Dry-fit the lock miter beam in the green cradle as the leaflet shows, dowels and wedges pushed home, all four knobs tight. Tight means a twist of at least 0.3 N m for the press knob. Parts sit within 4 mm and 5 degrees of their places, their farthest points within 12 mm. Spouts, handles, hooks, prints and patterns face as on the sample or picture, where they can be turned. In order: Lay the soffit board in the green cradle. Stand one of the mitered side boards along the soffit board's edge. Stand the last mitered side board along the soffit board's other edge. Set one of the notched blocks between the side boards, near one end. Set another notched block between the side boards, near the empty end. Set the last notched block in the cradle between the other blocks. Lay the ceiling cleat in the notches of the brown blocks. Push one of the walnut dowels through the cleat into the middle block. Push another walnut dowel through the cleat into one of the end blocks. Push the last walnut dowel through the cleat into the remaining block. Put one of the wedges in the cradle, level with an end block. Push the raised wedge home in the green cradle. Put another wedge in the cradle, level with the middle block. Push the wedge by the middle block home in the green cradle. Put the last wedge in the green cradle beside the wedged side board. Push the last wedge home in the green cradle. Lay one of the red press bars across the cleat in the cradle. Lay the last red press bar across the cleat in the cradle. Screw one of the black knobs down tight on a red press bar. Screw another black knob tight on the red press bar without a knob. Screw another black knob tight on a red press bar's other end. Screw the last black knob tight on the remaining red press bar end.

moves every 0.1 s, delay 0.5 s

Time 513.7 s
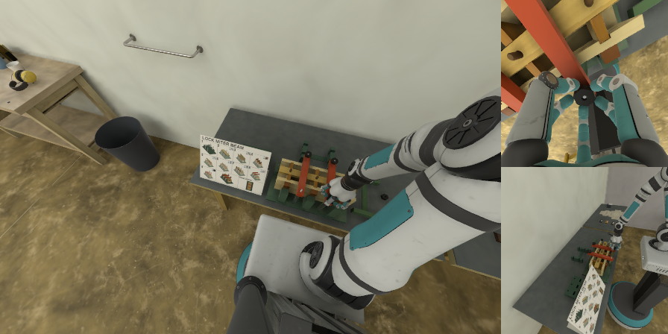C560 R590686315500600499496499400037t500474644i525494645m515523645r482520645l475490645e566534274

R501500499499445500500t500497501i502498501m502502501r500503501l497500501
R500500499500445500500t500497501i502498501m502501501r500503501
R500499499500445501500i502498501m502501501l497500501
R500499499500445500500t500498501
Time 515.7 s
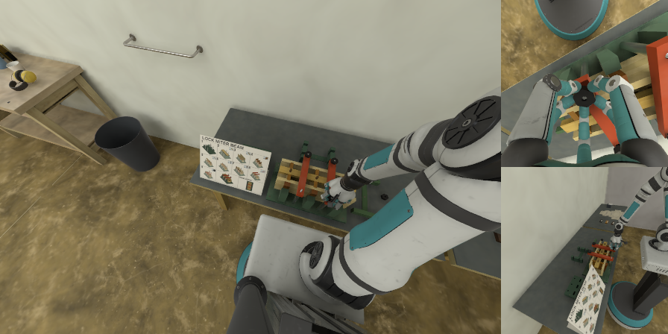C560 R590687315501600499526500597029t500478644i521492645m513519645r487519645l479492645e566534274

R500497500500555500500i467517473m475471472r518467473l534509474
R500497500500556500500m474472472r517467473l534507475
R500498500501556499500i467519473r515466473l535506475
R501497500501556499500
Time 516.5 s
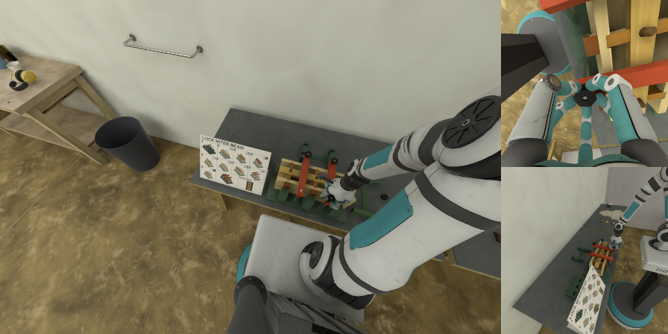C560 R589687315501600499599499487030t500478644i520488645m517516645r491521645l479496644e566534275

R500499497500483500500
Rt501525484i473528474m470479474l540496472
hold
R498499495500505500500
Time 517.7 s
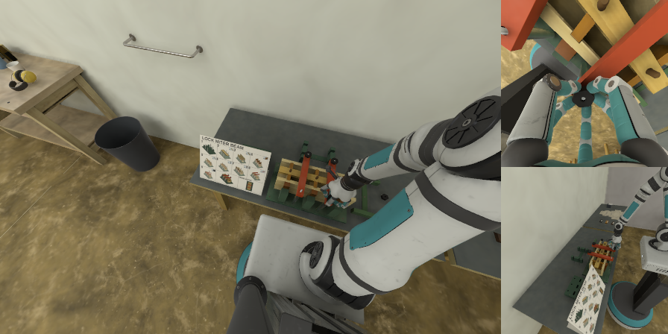C560 R590687316500600499590500457028t500478645i519494644m514515644r489520645l476495645e566534274

Rt500511494i488507493m489490492r508483491l519502491
Rt500499500i500500501m500500501r500499500l501500500
Ri501500500m500501500r499500500l500499500
Rr499500500l500499500
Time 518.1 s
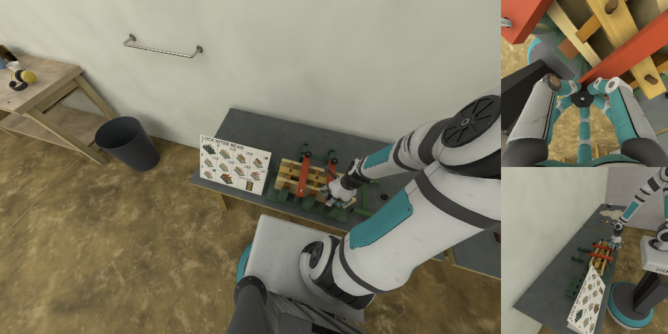C560 R590687316500600499592499461029t500477645i519495644m512516644r487520645l475492645e566534275

Rt500500499i500501499m499501499
Rt500499500i501501499m499502499r498500500l499498500
Rt500496499i503501499m500503499r496502499l497497499
Rt500496500i503501499m500504499
Rt500497500i503501500l498499500
Rt500500501r499501500l500500501
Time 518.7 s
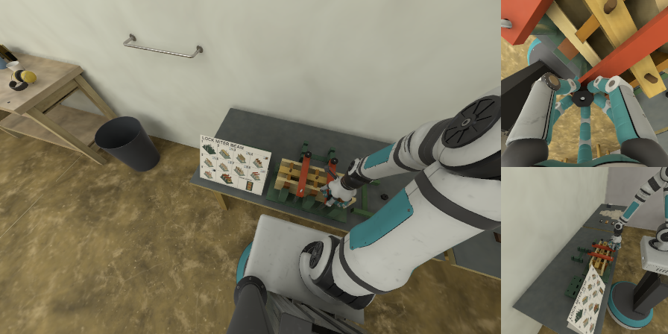C560 R590687316500600499591499460033t500475645i521493645m515517645r486522646l473492646e566534275

R501492499t500500501i502499501m502502501
R501482499t500499501i504497501m503503501r499501501l500501500
R508474500500495500500t500497501i505496502m503504502l499500500
R520471502500487500500r499501501
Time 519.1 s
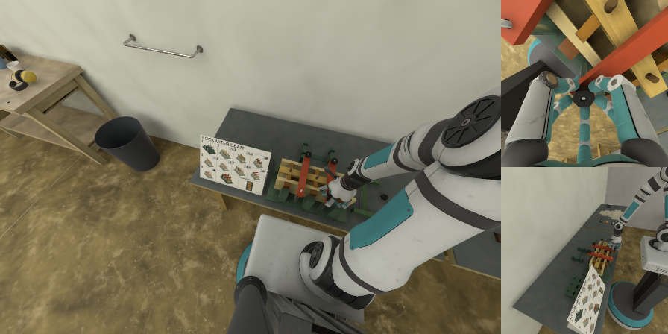C560 R590687316500600499591499459039t500472645i523494644m515520644r483524645l471490645e566534275

R530479505500478500500i503498502r499501501
R534492506500472500500i502499501m501502501
R536502506500469500500t500499500l499500500
R536506506500468500500
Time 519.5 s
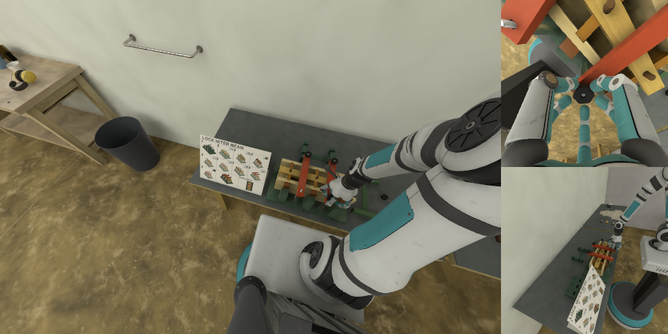C560 R590682316500600499592499460042t500471646i526493645m517523645r482525645l471490646e563532269

R534508506500468500500
R533510505500468500500
R533512505500467499500
R533512505500467499500
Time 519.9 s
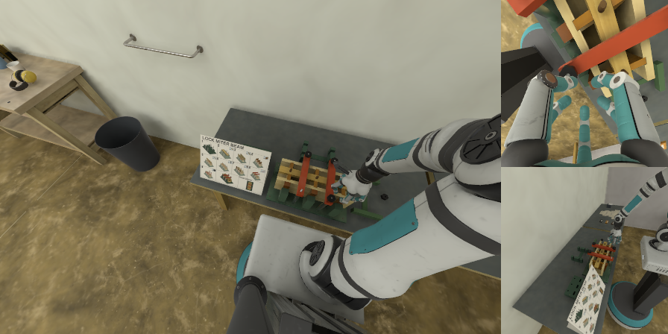C560 R605676318500600500600500499047t500469646i530490647m518526646r481526647l470490646e567533269

R533513505500468500500
R532513505501468500500
R532514505501468500500
R532514504500468499500
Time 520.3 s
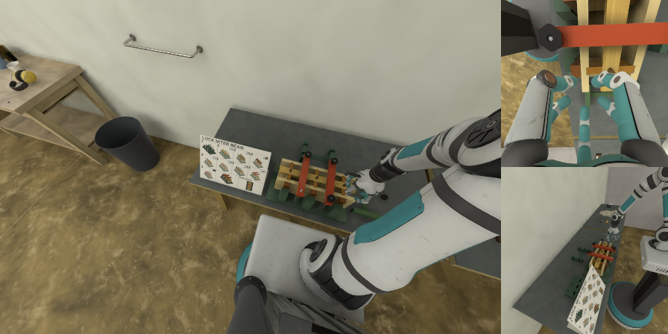C560 R617679321500600500592500539048t500468646i530490647m519526647r481526647l469490646e576537275

R532514504500468499500
R531514505500468499500
R530515505500468500500
R530515505500467500500
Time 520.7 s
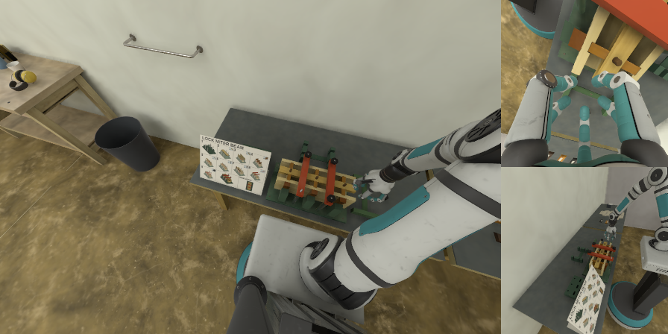C560 R633686324499600500559500581048t500468646i530490647m519526647r481526647l469490646e587544280

R531516504501467500500
R531516505501468499500
R531516504500468499500
R530516505500468499500
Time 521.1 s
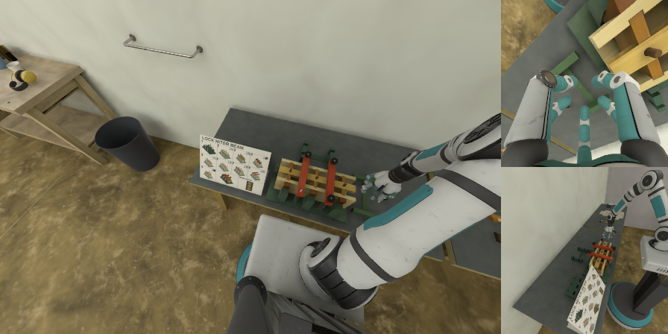C560 R646693326499600500515500599048t500468646i530490647m519526647r481526647l469490646e596552285

R529516505500468500500
R529517505500468500500
R529517505501468499500
R529518504501468499500
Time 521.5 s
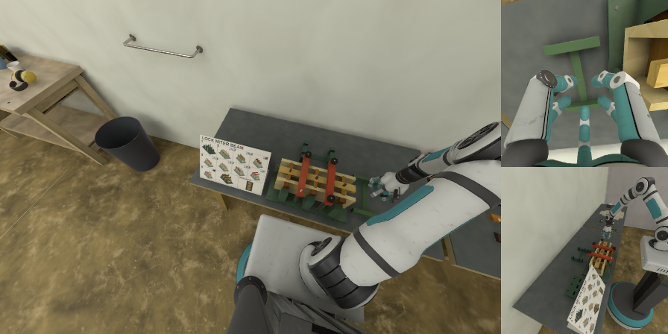C560 R660700328499600500468500595048t500468646i530490647m519526647r481526647l469490646e605562288

R529519504500468499500
R528521504500468499500
R526524505500472499500
R524527504500478500500
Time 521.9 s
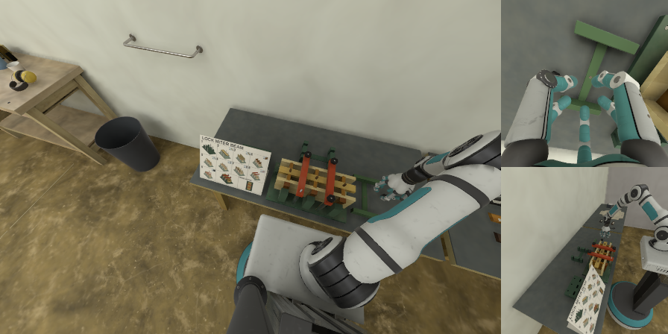C560 R673708331499600500428500569048t500468646i530490647m519526647r481526647l469490646e613574290

R516525502500487500500
R507519501501495499500
R501510500
R499504499
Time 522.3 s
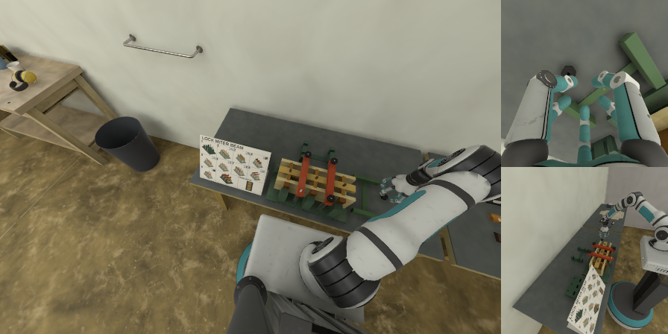C560 R685717333500600499405500530048t500468646i530490647m519526647r481526647l469490646e620588291

hold
hold
hold
hold
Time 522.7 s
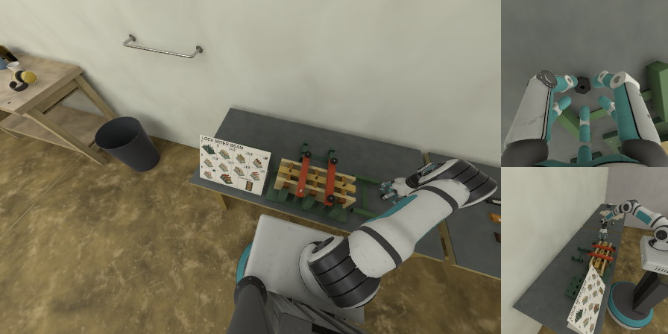C560 R689726334499600499402500519048t500468646i530490647m519526647r481526647l469490646e623599292

R498498500
hold
R498498500
R498499500
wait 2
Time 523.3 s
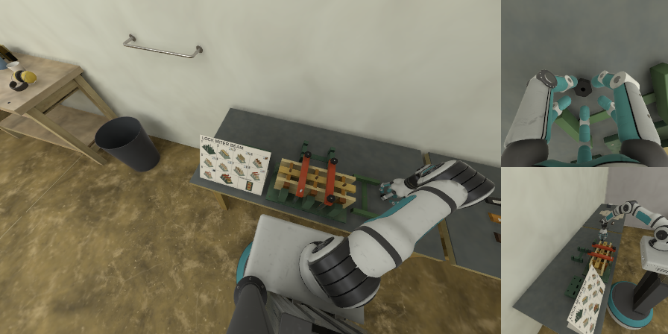C560 R690727334500600500402500519048t500468646i530490647m519526647r481526647l469490646e623599292

R500505500
R501511500
R500513500
R500511499
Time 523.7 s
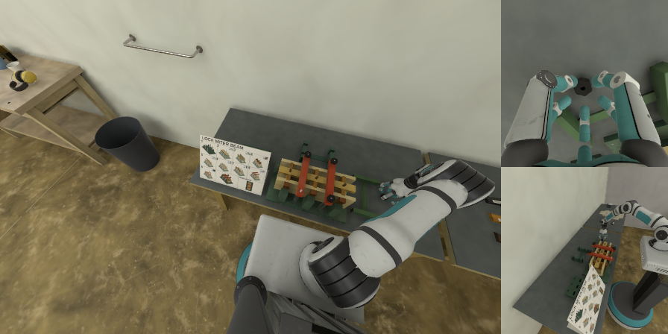C560 R689727334500600500402500519048t500468646i530490647m519526647r481526647l469490646e623599292

R499508499
R499506499
R499503500
hold
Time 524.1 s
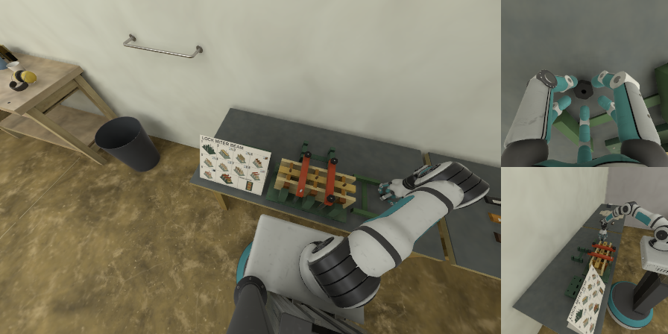C560 R690731334500600500402500519048t500468646i530490647m519526647r481526647l469490646e623603293

hold
hold
Rt500503500i496501500m498497500r502497500l503501500
Rt500506500i493502500m496494500r504494500l506502500
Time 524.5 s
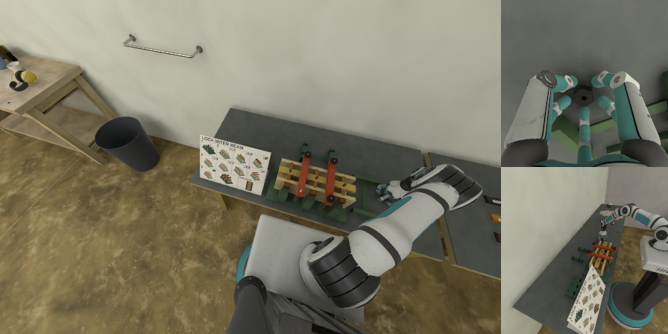C560 R690734334500600500402500519048t500468646i530490647m519526647r481526647l469490646e624605293

Rt500509500i490503500m494491500r506492500l509503500
Rt500511500i495502500m494491500r506491500l511504500
Rt500504500i494502500m497495500r503495500l504502500
Rt500504498i491503496m495493496r505493496l507502497
Rt500516490i475508485m485479484r514480485l522507486
Rt500526483i464512473m478470472r522470473l535511474
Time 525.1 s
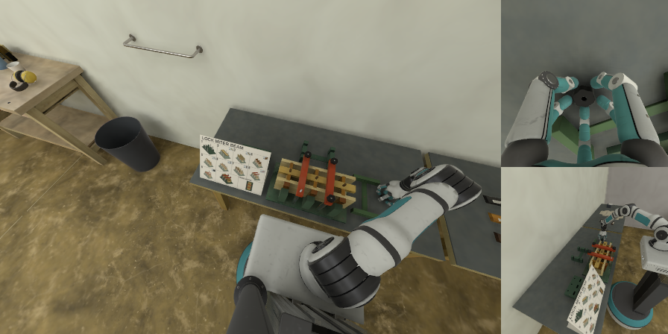C560 R690734334500600500402500519035t500475646i524492647m515520647r485521647l475492647e624605293

R499494500t500529480i462513468m476468469r524468469l538512469
R498485499
R495474499500498500500
R491464499500496500500i463513470m478467470l538510471
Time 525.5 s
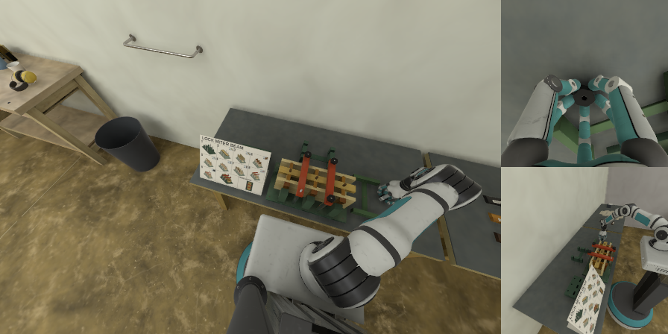C560 R690734334500600500402500519031t500476647i522492647m514518647r486519647l477492647e624605293

R483459499500493500500
R473457498500489500500
R465459497500487500500
R460463497500485500500
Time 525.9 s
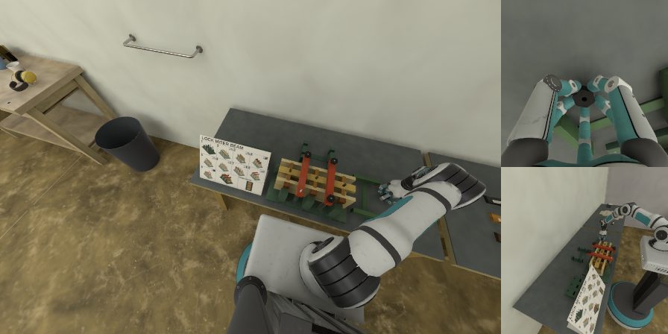C560 R689729334500600500402500518029t500477645i521493646m512518646r487518646l478494646e623600292

R457467497499485501500
R455470496499485501500
R454473496500485501500
R452475496500485500500i463514470r522467469l538509471
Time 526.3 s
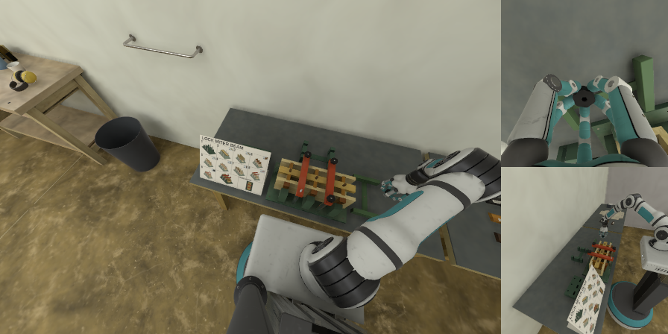C560 R679711334501600500400501504029t500477645i521492646m513518646r487518646l478494646e616580291

R451477497500485500500
R451478496500484501500
R451480496500484501500
R450481496500485501500
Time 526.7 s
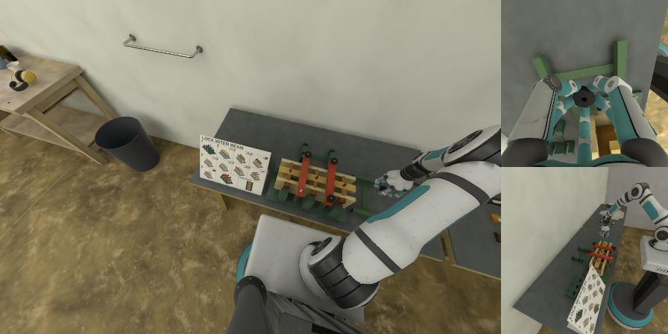C560 R661699332500600500402500481029t500477645i521492646m513518646r487518646l478494646e605562289

R449482496499486501500
R450482496499486500500
R450482496500487500500
R450482496500489501500
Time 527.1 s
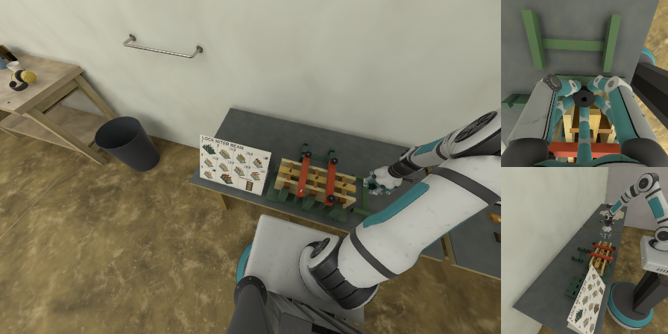C560 R640689331501600500409501459029t500477645i521493646m512518646r487518646l478493646e591549286

R450483496500489501500
R450484496500489501500
R449485496500488501500
R449486495500487501500
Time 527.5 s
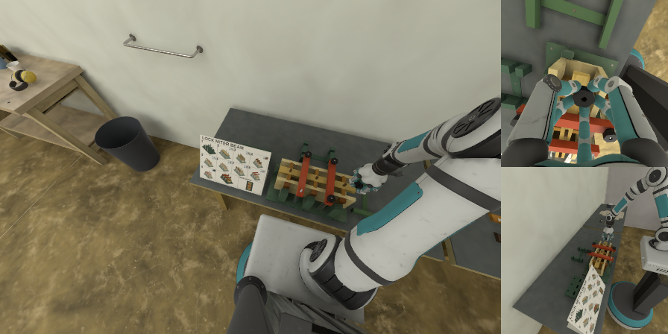C560 R619682330501600500419501441029t500477645i521493646m512518646r487518646l478493646e577540280

R449487495500486501500i463514470m479467470r523468469l538508470
R449489496500485501500
R448493496500484501500
R448497496500483501500
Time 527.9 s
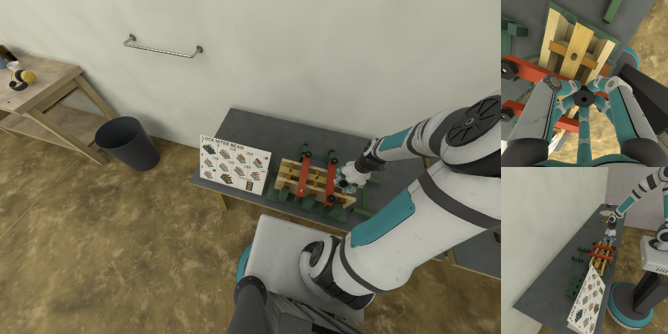C560 R597675328501600500430500428029t500477645i521493646m512518646r487518646l478493646e565533273

R453505496500484501500
R461516497500486501500
R473523498500490501500
R487522499
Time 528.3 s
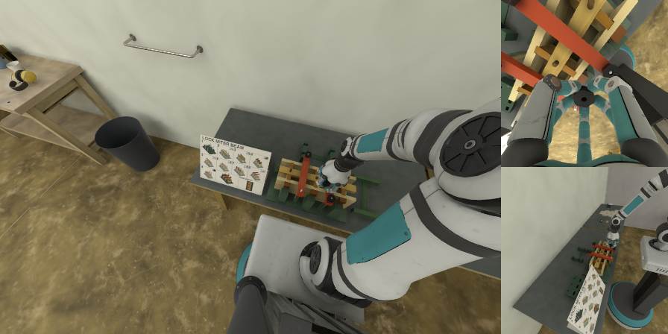C560 R572671327501600500451500413029t500477645i521493646m512518646r487518646l478493646e555530265

R497515500500499501500
Rm480466470
hold
R501499499
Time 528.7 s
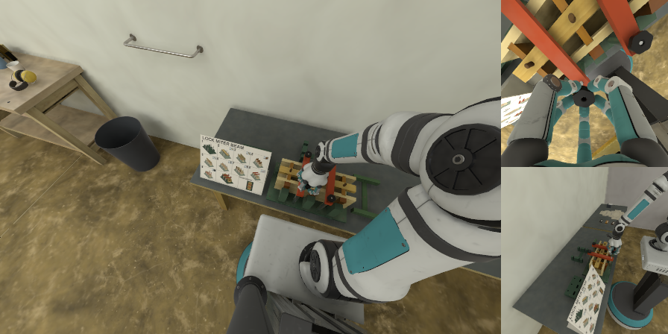C560 R557678325501600500467500405029t500477645i521493646m512518646r487518646l478493646e552531267

hold
hold
hold
R503500498
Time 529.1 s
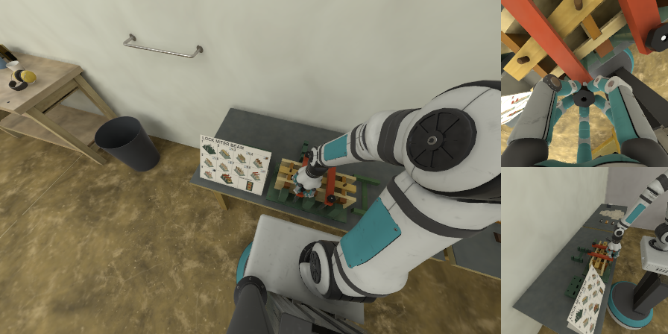C560 R557681326501600500467500405029t500477645i521493646m513518646r487518646l478493646e552532272

hold
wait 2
R501500499
R502502499
R502503499
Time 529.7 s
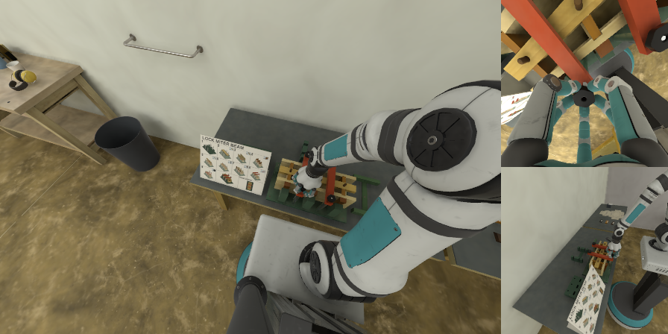C560 R557681326501600500467500405029t500477645i521493646m513518646r487518646l478493646e552532272

R501504499
R501504499
R501505499
R501505499
R500505499
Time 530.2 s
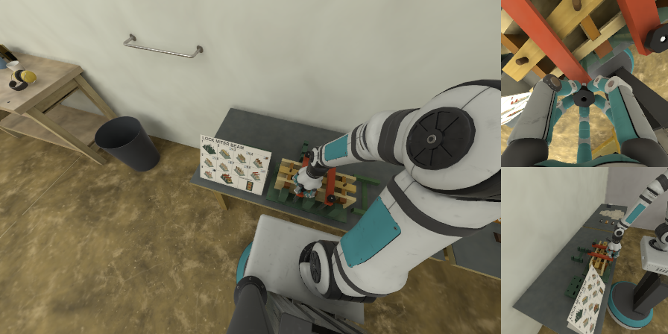C560 R558682325501600500467500405029t500477645i521493646m513518646r487518646l478493646e553532273

R500505499
R501505499
R501504499
R501499499
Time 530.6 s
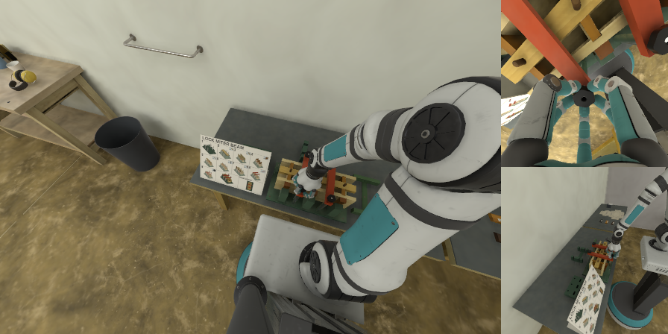C560 R558684326501600500467500405029t500477645i521493646m513518646r487518646l478493646e553533275

hold
hold
Ri463515470m481466470r523469470l538508471
hold
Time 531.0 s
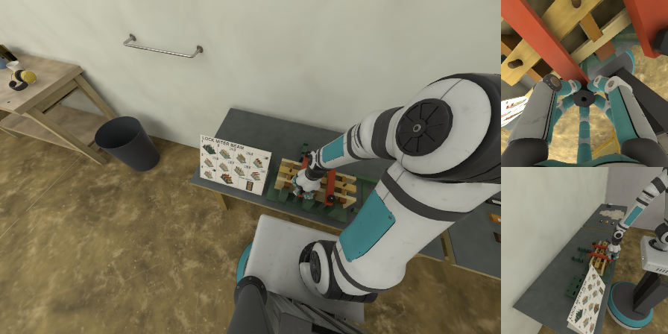C560 R558686326501600500467500405029t500477645i521493646m513518646r487518646l478493645e553534278

hold
R501499499500504500500
R501499499501522500500
R501499499501541500500
R501499500501551500500
R501499500501553500500m480466470l538507471
R501499499501554500500
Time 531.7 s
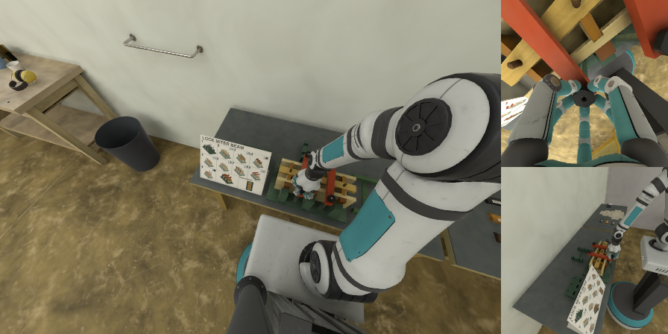C560 R558686326501600500465500406029t500477645i521492646m513518646r487518646l478493645e553534277

R501499499501554500500
R501499499501554500500
R501499499501553500500
R501498499501553500500
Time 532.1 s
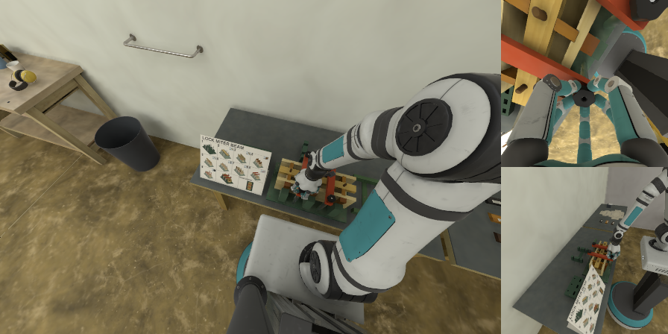C560 R558686326501600500420501441029t500477645i521492646m513518646r488518646l478493645e553534277

R501498499500553500500
R501499499500554500500i463516470l539506471
R501498499501554500500
R501498498501553499500
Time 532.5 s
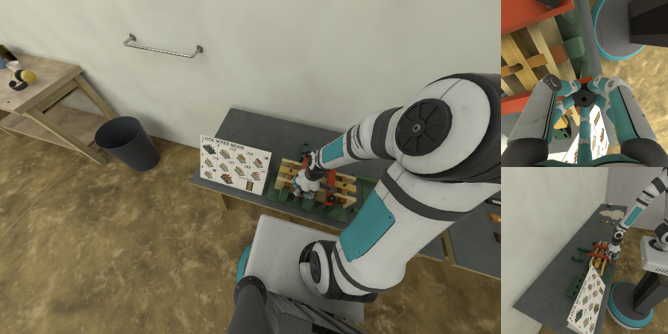C560 R558686326501600500401501516029t500477645i521492646m513518646r488518646l478493645e553534277

R501498498501553499500
R501498498500554500500
R501498498500554500500
R501498498500553499500
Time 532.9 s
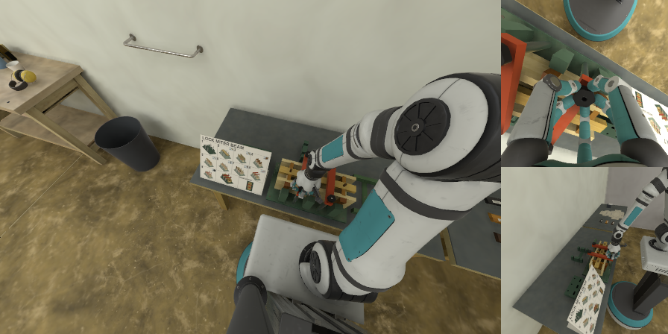C560 R557686326501600499441501581029t500477645i521492646m513518646r488518646l478493645e553534277

R501498498501553499500r522468470l539506470
R501498498501553500500
R501498498500553500500
R500498498500554500500
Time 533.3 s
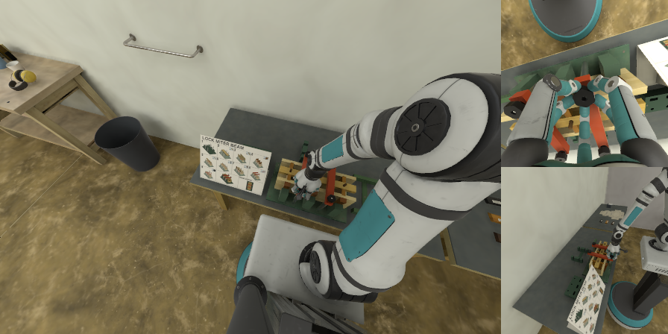C560 R557686326501600499526501597029t500477645i521493646m513518646r487518646l478493646e553534278

R500498498500554499500
R500498498500553499500
R500498498500553500500
R500498498501553500500t500525485i467513475m481471476r520472476l534508476
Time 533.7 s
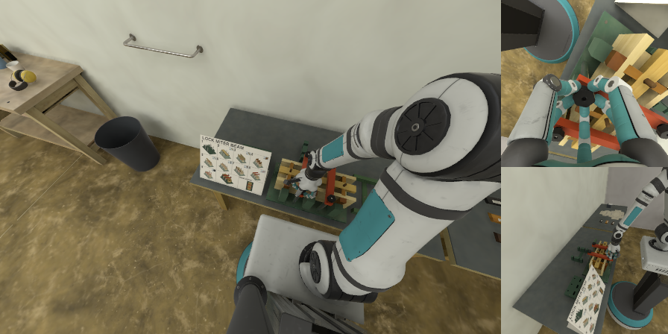C560 R558686326500600499586500551029t500477645i521493646m513518646r487518646l478492646e553534278

R500498499500553500500t500511495i485507492m491486492r509487492l516503492
R500498499500554500500t500499500i499500500m499500500r500500501l501500500
R500498499500554500500i501500500m501500500r499500500l500499500
R500499499500553500500l500499500
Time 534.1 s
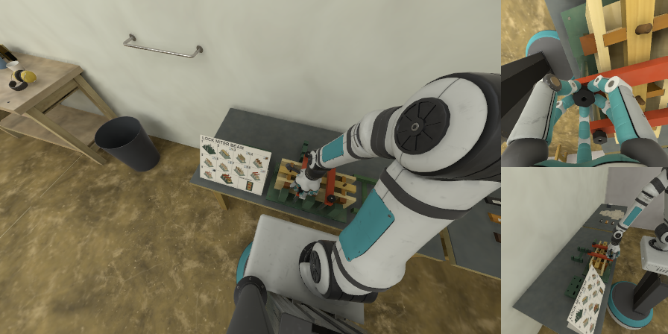C560 R558686326500600499597500474029t500477645i521493646m514517646r487518646l478492646e553534278

R500499499500540500500t500500499m500500499r500500499l500499499
R500499499500519499500t500498499i501500499m501501499r499501499l499499499
Rt500495500i505499499m503504499r496504499l496498499
Rt500494500i507499499m504505499r495505499l495498500
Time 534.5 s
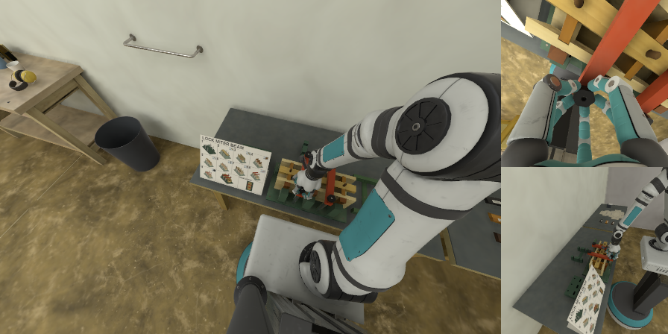C560 R558686326500600499550500413033t500475646i523492647m514520647r486520647l476492646e553534277

Rt500496501i506499500m503505500r497504500l496499501
R501499499500486501500t500499501i503499501m501503501
R501500499500465501500i500500501m500501501r500501501
R501500499500451500500
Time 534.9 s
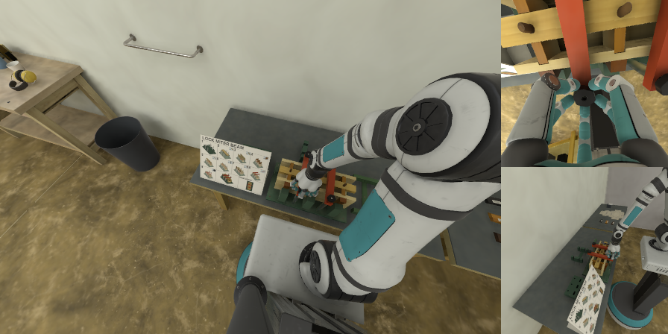C560 R557686326501600499516499401036t500474645i524491647m516520646r486521646l475492646e553534278

R501500499500447500500
R501499499500446500500
R501499499500446501500
R501499498499447501500
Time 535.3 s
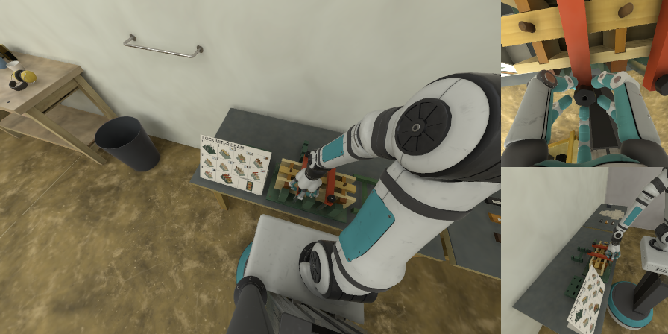C560 R557686326500600499539499408046t500469646i530490647m519525647r482525646l471490647e553534278

R501499498499447500500
R501499499500446500500
R501499499500446500500
R501500499500447500500
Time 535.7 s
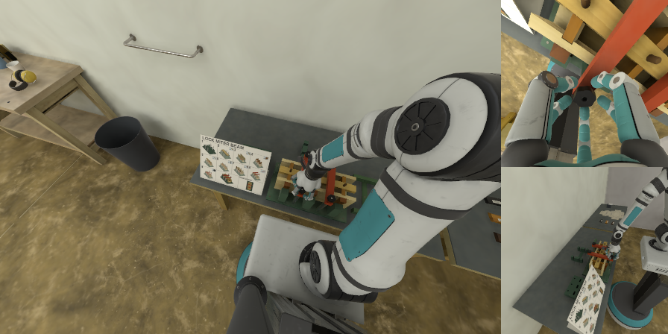C560 R557686326500600499593499463046t500469647i529491647m518525647r482525647l471490647e553534278

R501500499499447501500
R501499499499447501500
R501499499500447500500
R500499499500446500500
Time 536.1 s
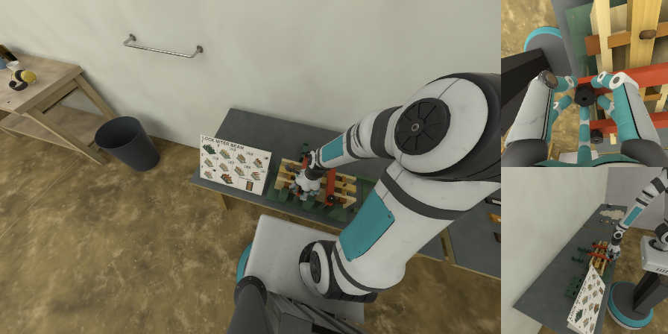C560 R558686326501600499595499530046t500469647i529491647m518525647r482525647l471490647e553534278

R500499499500446500500
R501499499500447500500
R501500498499447500500
R501500499499446500500
